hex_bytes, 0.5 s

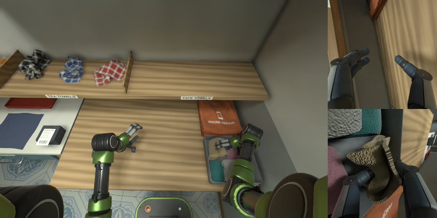R 340 901 347, -72 70 1, -70 -72 1, 9, tips 0 -13 143, 12 13 147, -12 13 147. L -144 737 369, 50 49 71, -28 87 -41, 56, tips 0 37 145, 12 -36 146, -12 -36 146. Base. Head 0 54. Camera 968, 0 81 58, 100 0 0

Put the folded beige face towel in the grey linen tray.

7FE73F91BA41814803FFF8008008008008008008008008008037FE8028008008008EA800800800800800800800800800800800800800800
